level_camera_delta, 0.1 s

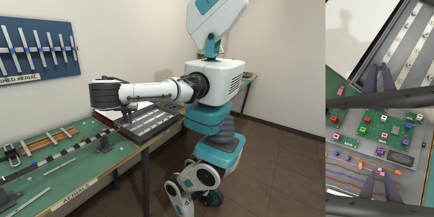R 458 434 1571, -33 93 19, 49 0 87, 26. L -192 467 803, 0 93 38, 100 0 1, 14. Base. Camera 1306, 1 42 91, 100 -3 0

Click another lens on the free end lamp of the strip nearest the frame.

R494508504 L500499500500500500512 B500500500
